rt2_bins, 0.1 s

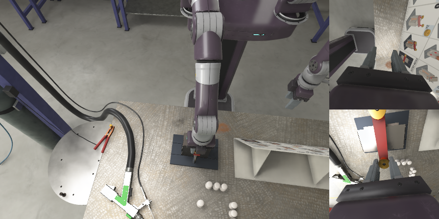R 583 -125 178, -1 0 -100, -8 100 0, 29. L 334 244 215, -1 0 -100, 99 -14 -1, 43. Base. Camera 878 -188 953, -51 -10 -85, -14 99 -3

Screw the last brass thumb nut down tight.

0 128 128 128 128 127 88 255 128 128 128 128 128 128 138 128 128 128
